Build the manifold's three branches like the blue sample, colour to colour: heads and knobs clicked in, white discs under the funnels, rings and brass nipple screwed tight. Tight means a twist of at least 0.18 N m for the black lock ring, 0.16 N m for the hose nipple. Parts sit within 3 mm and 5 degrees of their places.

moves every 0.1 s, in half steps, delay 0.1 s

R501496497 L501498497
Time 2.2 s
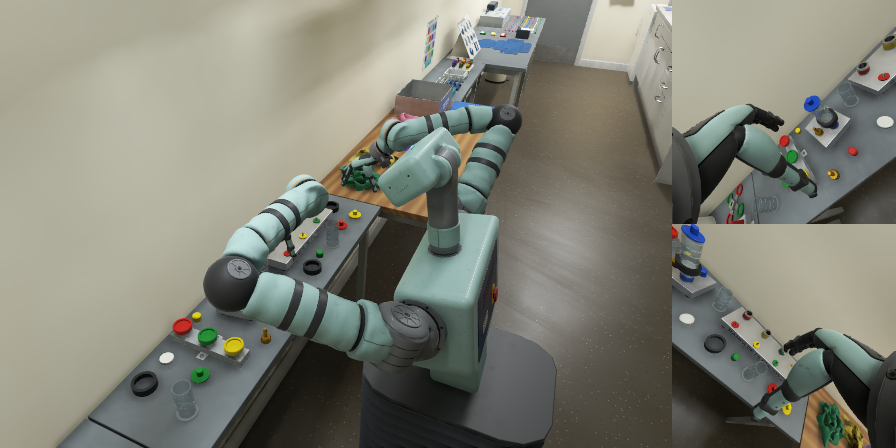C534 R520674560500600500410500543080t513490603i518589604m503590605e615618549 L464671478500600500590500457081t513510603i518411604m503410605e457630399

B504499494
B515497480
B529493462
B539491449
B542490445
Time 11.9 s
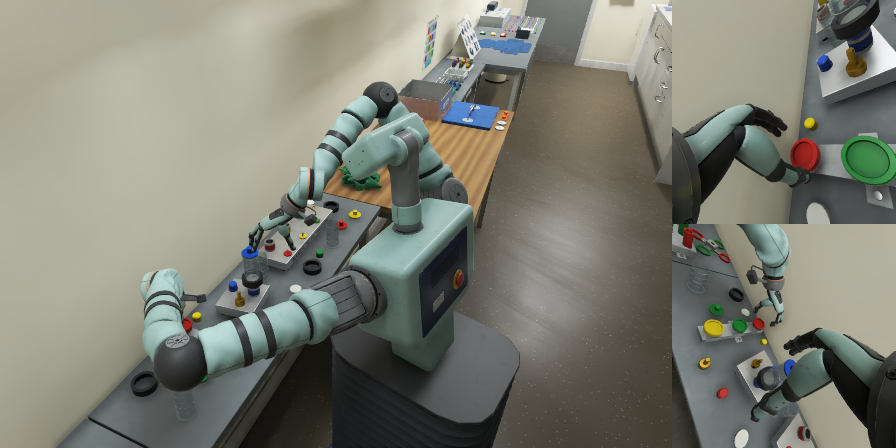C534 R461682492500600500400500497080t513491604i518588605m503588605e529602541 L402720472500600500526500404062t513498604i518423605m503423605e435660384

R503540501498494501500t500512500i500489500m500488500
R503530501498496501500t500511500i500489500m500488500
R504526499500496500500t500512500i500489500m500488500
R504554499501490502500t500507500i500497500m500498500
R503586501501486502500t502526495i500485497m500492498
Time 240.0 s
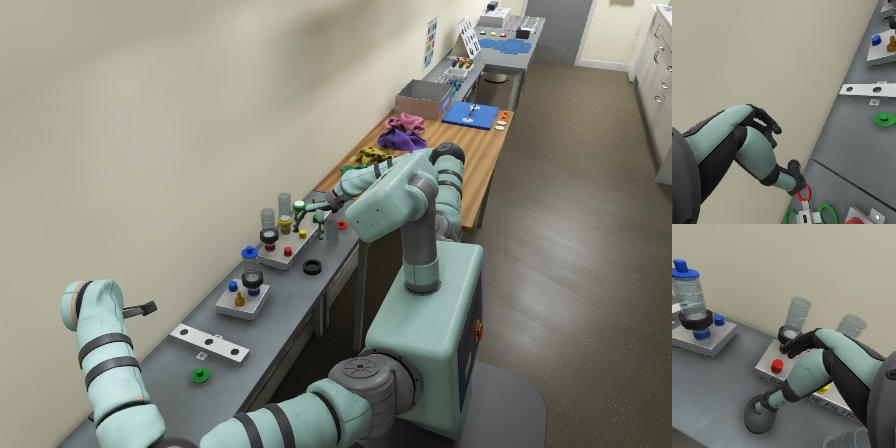C534 R482711548476584452411500545074t513496605i518583606m503582605e579644545 L393673406500600500563500422029t513489591i513432592m505464562e447647329

R507538491489502506500
R507534489491500505500
R507534491493500505500
R509532495e512546504
R507524495e510538503
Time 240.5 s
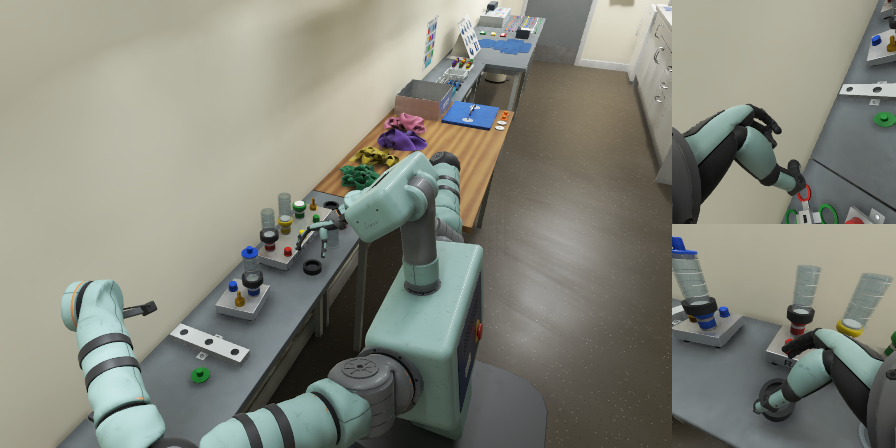C534 R484724545471577443411500546074t513496605i518583606m503582605e579653547 L393673406500600500563500422029t513489591i513432592m505464562e447647328

Re501518502
hold
hold
R502496499
hold
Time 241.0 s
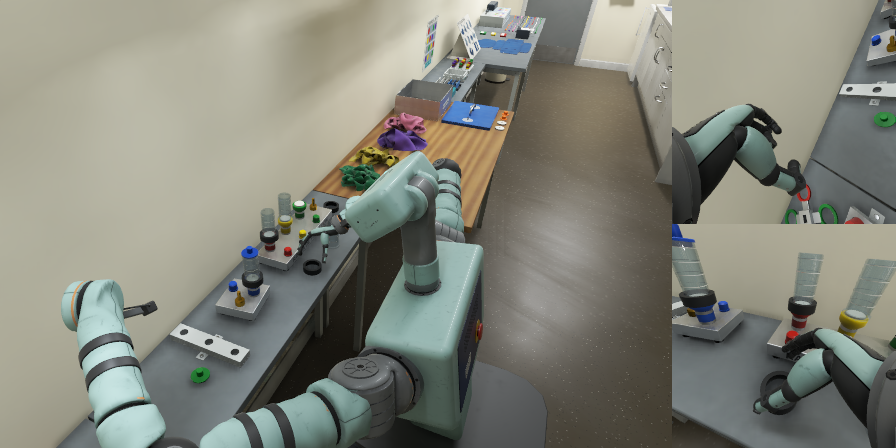C534 R484728544470577443411500546074t513496605i518583606m503582605e580657548 L393673406500600500563500422029t513489591i513432592m505464562e447647329

hold
hold
hold
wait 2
R503516501498500501500
R503536503
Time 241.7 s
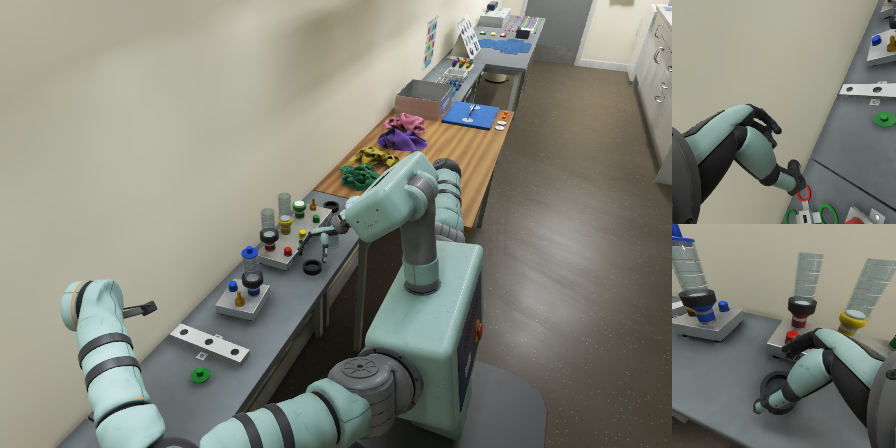C534 R484728544470577443411500546074t513496605i518583606m503582605e580657547 L393673406500600500563500422029t513489591i513432592m505464562e447647329

R503540501e497546503
R502532499t500501500i500498500m500498500e504542501
R504522499t500504500i500496500m500495500
R503510497
R502500499i500497500m500495500
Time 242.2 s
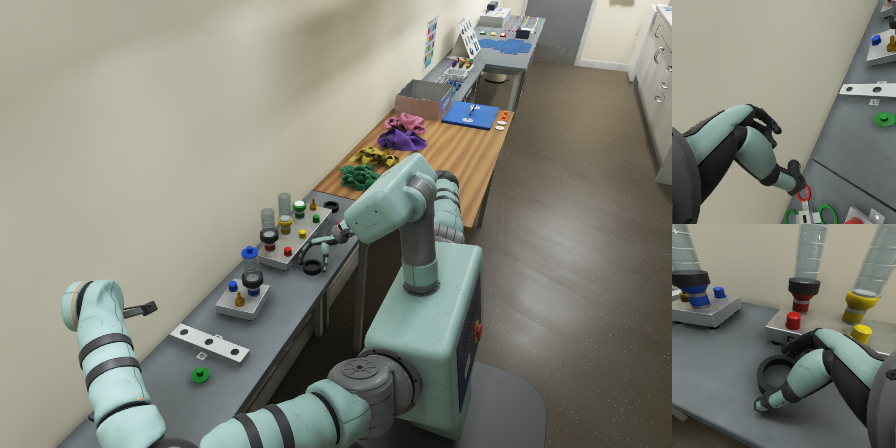C534 R484737545470576442411500546068t513498605i518580606m503579605e580667548 L393673406500600500563500422029t513489591i513432592m505464562e447647329

Rt499503500i500497500m500495500
Rt499503500i500497500m500495500
Ri500497500m500495500
Rt500503500i500497500m500495500
Ri500497500m500495500
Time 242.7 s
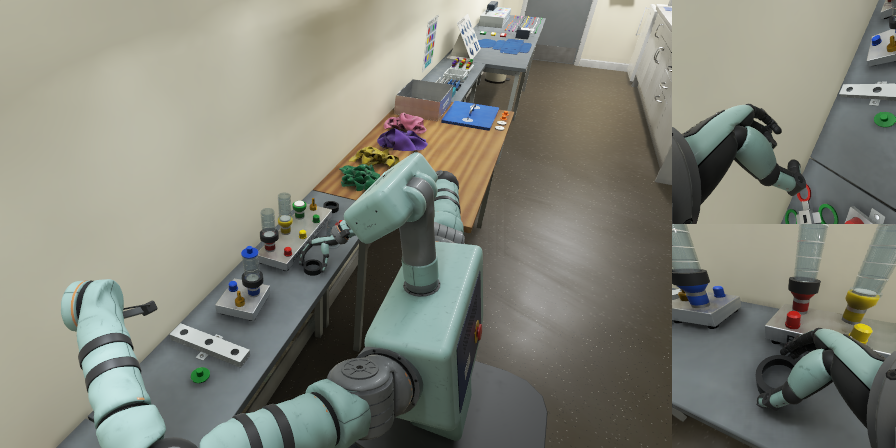C534 R484738545470576443411500546058t512502605i518575606m504572606e580667548 L393673406500600500563500422029t513489591i513432592m505464562e447647329

Rt500498500i500497500m500500499
Ri500497500m500501500
Ri500497500
Rt500498500i500497500
Ri500496500
Ri500496500
Rt500498500i500496500
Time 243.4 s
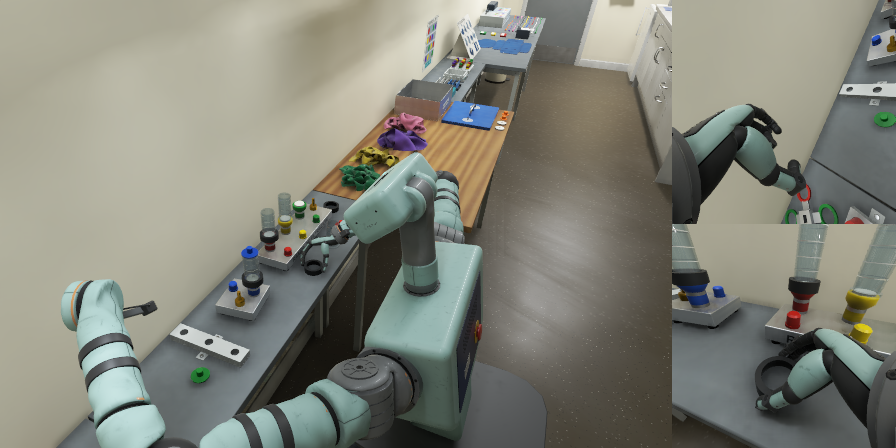C534 R485738545470576443411500546059t512499605i518569606m503572606e580667548 L393673406500600500563500422029t513489591i513432592m505464562e447647329

Ri500495500
Ri500494500
Ri500499500
Rt501507501i500498499m500498499
Rt501513501i500495498m500496499
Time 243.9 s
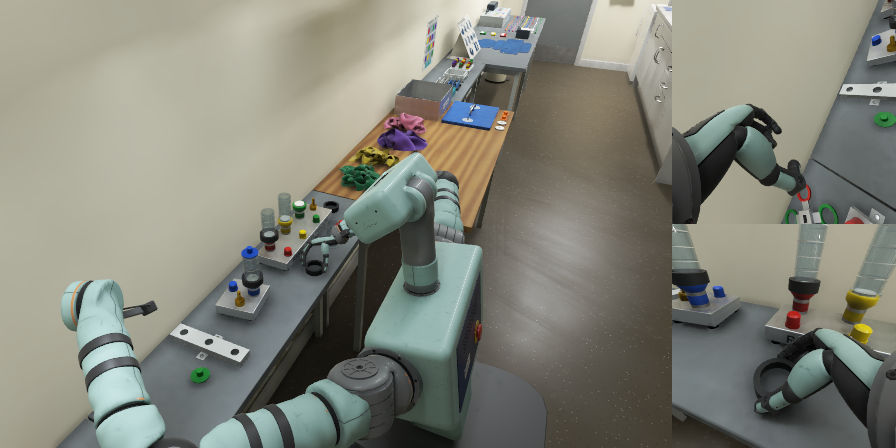C534 R485738545470576443411500546059t512496605i518565606m503572606e580667548 L393673406500600500563500422029t513489591i513432592m505464562e447647329

Rt501515501i499492498m500495499
Ri499491499
Ri499489499m500497500
R502484499i500488499
R501456502t500512500e506482498
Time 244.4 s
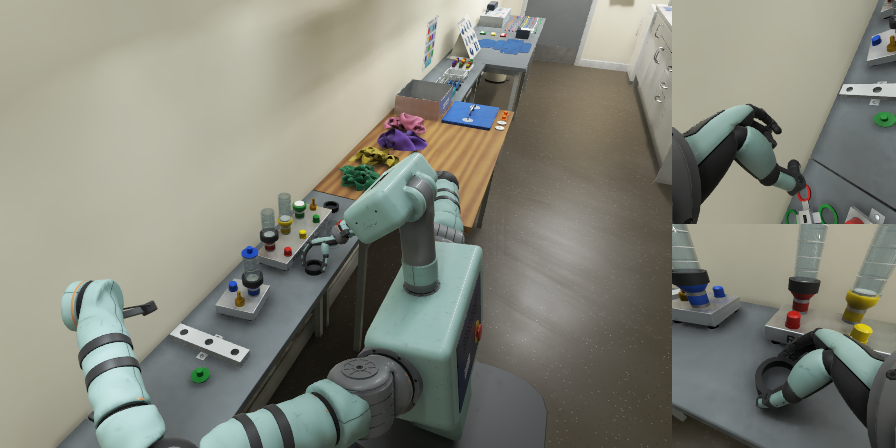C534 R485737545470576443411500546053t513501605i518566605m503568605e580667548 L393673406500600500563500422029t513489591i513432592m505464562e447647329

R495430510500502500500e509472497
R487412524e503468497
R481402532500502500500e497468499
R477398538500504500500e491464499
R477398538501504502500
